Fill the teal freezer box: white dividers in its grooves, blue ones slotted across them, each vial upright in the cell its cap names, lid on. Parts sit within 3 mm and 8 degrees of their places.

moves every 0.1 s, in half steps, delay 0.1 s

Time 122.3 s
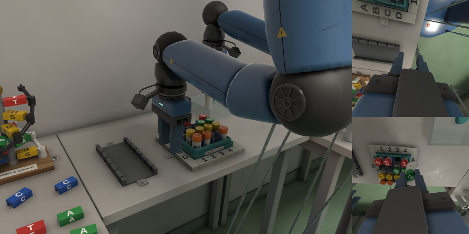C525 R525576459501600501569499573026e595532423 L498588394500600500556500417038e540528327

R428508414499524502500
R440510429499522502500
R454512447500518500500
R474512470500512500500
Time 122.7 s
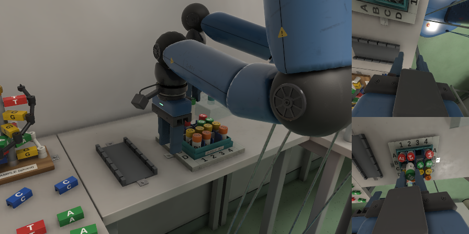C525 R511577441500600501580499559026e587530421 L498588394500600500556500417038e540528327

R491510489
R499506497
hold
R500500500
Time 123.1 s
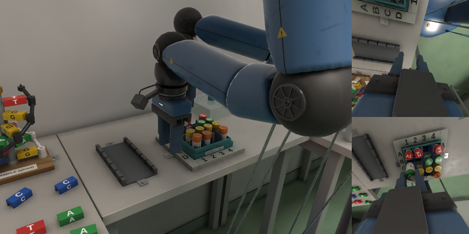C525 R507579437500600501584499555026e585530420 L498588394500600500556500417038e540528327

hold
R500502500
R500516500
R503532499
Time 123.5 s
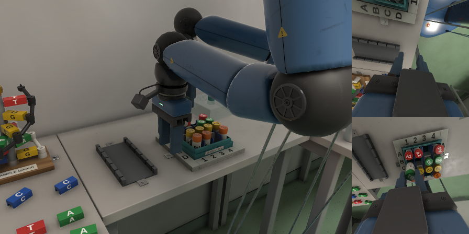C525 R507579437500600501583499555026e585530420 L498588394500600500556500417038e540528327

R503542499
R500548500
R500548500
R500546500499500502500
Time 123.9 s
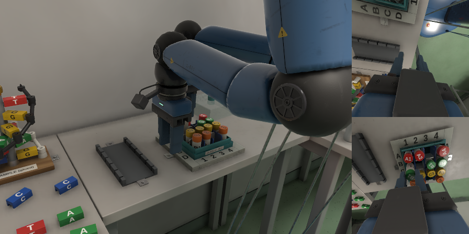C525 R507588437500600501583499555026e585530420 L498588394500600500556500417038e540528327

R500538500
R500526500
R500512500
hold
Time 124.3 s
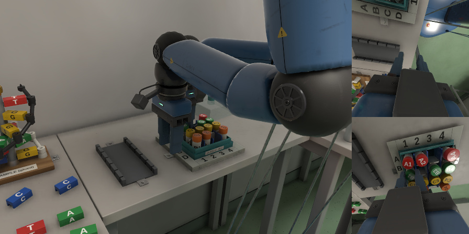C525 R507597437500600500583500555026e585530420 L498588394500600500556500417038e540528327

hold
R500500500500500500512
hold
hold
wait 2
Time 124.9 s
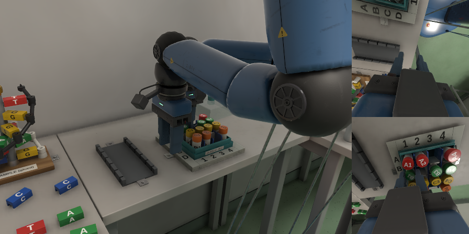C525 R507597437500600500583500555035e585530420 L498588394500600500556500417038e540528327

hold
hold
hold
R502484501500500500537
R503470509
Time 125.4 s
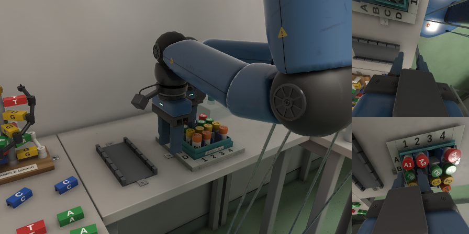C525 R507597437500600500583500555038e585530420 L498588394500600500556500417038e540528327

R516470540
R531478575500498500500
R539488595
R542494602500498500500
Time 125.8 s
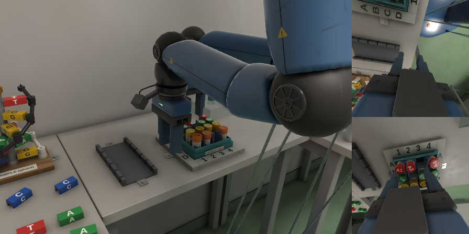C525 R512591448499600500583501556075e587530422 L498588394500600500556500417038e540528327

R542496602501496498500
R540496600
R540498600501498498500
R540500600500498500500
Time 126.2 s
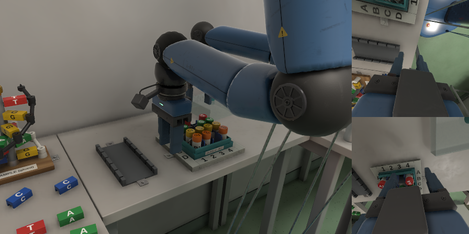C525 R521590470500600500582500557075e589530428 L498588394500600500556500417038e540528327

R539500602500498500500
R542502602501498498500
R542502602503498499500
R540504598502498501500
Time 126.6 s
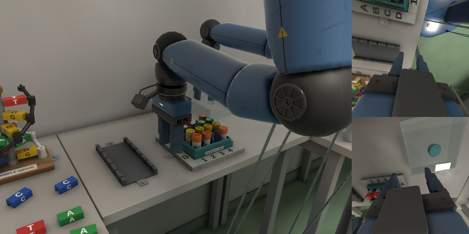C525 R530591493500600499581500559075e588528437 L498588394500600500556500417038e540528327

R532506580500498500500
R523506562501498498500
R513508533
R505508513
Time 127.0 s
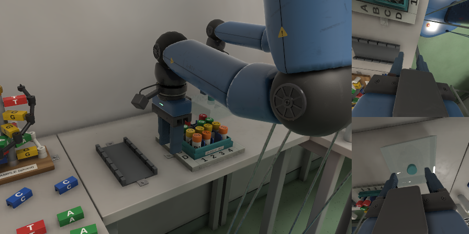C525 R536592509500600499580500560075e586524447 L498588394500600500556500417038e540528327

R502506501
hold
hold
R498516496500500500460
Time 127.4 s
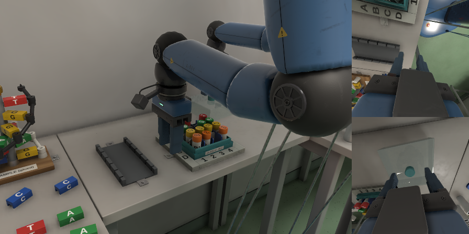C525 R536593510500600500580500560075e586523448 L498588394500600500556500417038e540528327

R500532493500500500460
R501528496500500500460
R501516498
hold
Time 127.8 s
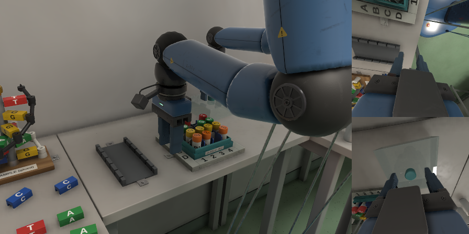C525 R536599509500600500580500560072e585523448 L498588394500600500556500417038e540528327

R500500500500500500460
R500500500500500500460
R500500500500500500464
hold
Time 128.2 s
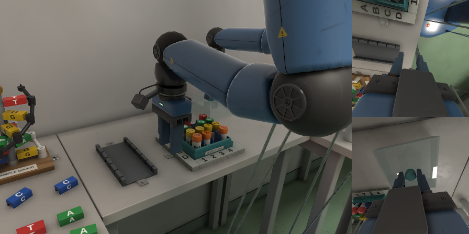C525 R536599509500600500580500560035e585523448 L498588394500600500556500417038e540528327

hold
hold
hold
R500462500
R500424500
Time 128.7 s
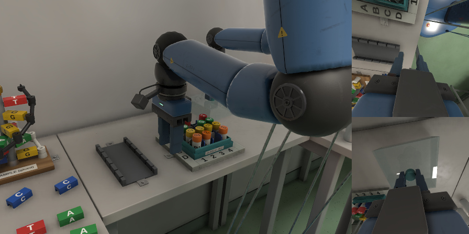C525 R536599509501600500580500560029e585523448 L498588394500600500556500417038e540528327

R500404500
R498406492
R489432456
R480464416500502500500
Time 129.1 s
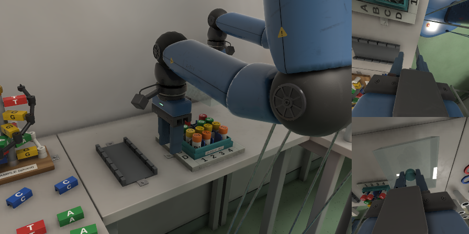C525 R536581508500600500580500560029e587524446 L498588394500600500556500417038e540528327

R476484394500504500500
R473492384
R473496384499502502500
R475498385499504502500
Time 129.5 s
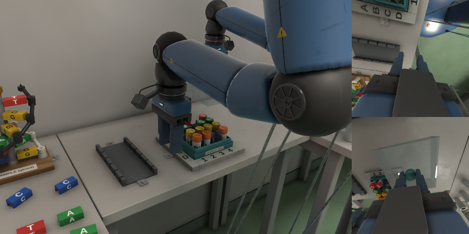C525 R531575487500600501581500559029e590529434 L498588394500600500556500417038e540528327

R473500387
R472504386498502499500
R472504386498502499500
R473504387498504499500
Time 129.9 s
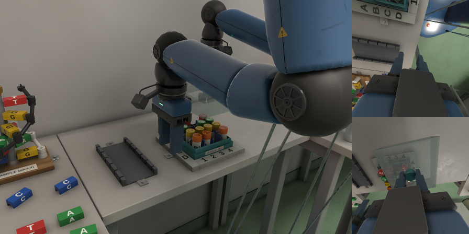C525 R525575462500600501582500557029e594532424 L498588394500600500556500417038e540528327

R477506404
R482510427499502502500
R491512457
R497512483
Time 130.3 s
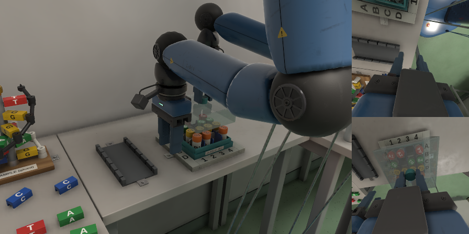C525 R521577442500600501583500555029e596533419 L498588394500600500556500417038e540528327

R499508497
R500504500
hold
hold
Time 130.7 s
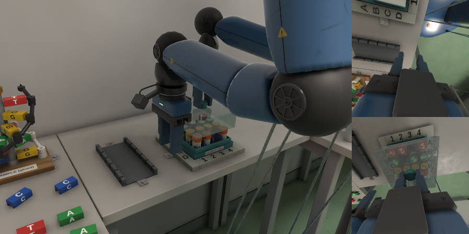C525 R520579440500600500583500555029e597533419 L498588394500600500556500417038e540528327

hold
R500522500
R500544500
R502544501
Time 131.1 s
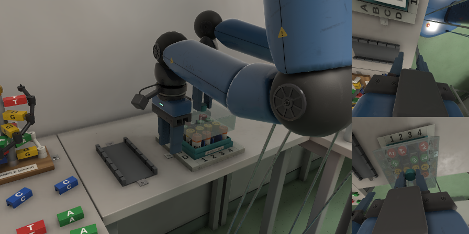C525 R520582440500600500583500555029e597533419 L498588394500600500556500417038e540528327

R500532500
R500526500
R500522500
R500518500
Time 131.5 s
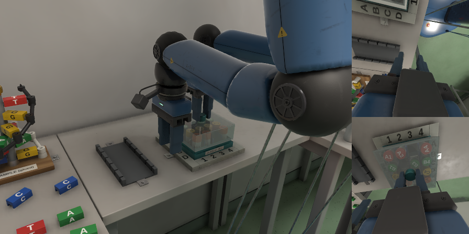C525 R520590440500600500583500555029e597533419 L498588394500600500556500417038e540528327

R500512500
hold
R501500498
hold
R500498500
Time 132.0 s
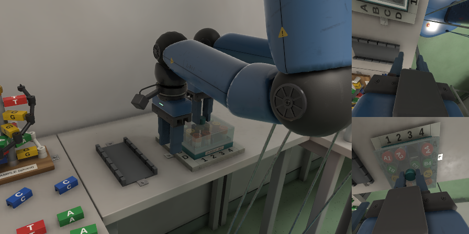C525 R520592440500600500583500555029e597533419 L498588394500600500556500417038e540528327

hold
hold
R500500500500500500511
hold
hold
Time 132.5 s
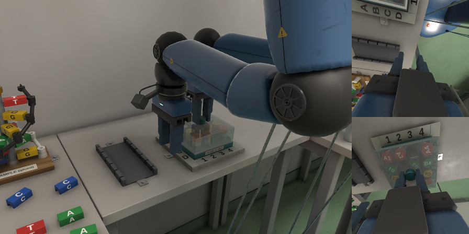C525 R520592440500600500583500555029e597533419 L498588394500600500556500417038e540528327

hold
hold
hold
R503476499500500500535
R506450502
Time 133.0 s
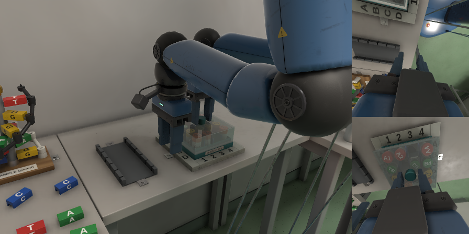C525 R520592440500600500583500555040e597533419 L498588394500600500556500417038e540528327

R520436514
R540436527
R564452541
R577470551
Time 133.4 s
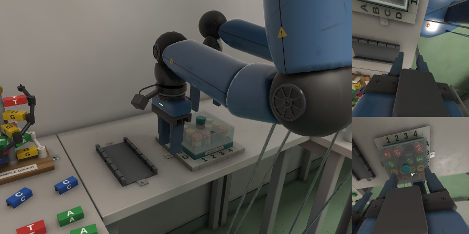C525 R525579443500600500583500555075e600533418 L498588394500600500556500417038e540528327

R575484549
R560492539
R534498521
R510500507
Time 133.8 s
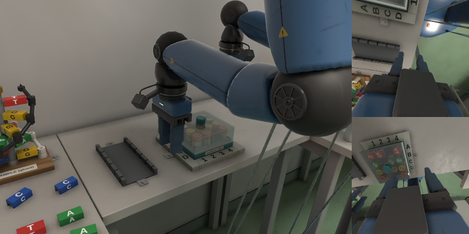C525 R540575453499600500583501555075e609534416 L498588394500600500556500417038e540528327

hold
R500500500
hold
hold
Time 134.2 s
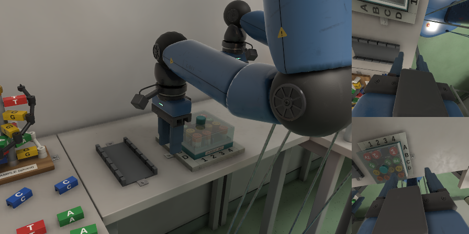C525 R541575453500600500583500555075e609534416 L498588394500600500556500417038e540528327

hold
hold
hold
hold
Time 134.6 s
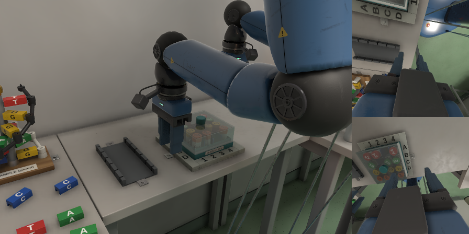C525 R541575454500600500583500555075e609534416 L498588394500600500556500417038e540528327

hold
hold
hold
hold
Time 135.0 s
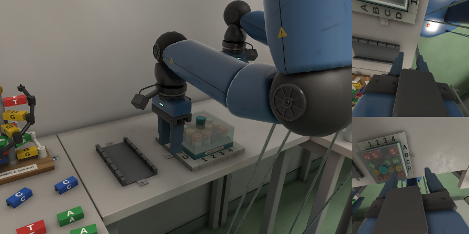C525 R541575453500600500583500555075e609534416 L498588394500600500556500417038e540528327

hold
hold
hold
hold
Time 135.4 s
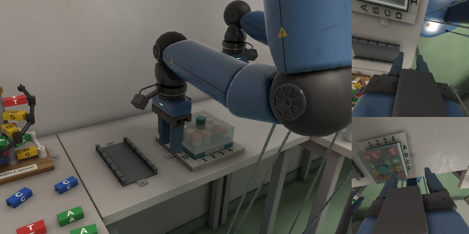C525 R541575453500600500583500555075e609534416 L498588394500600500556500417038e540528327

done
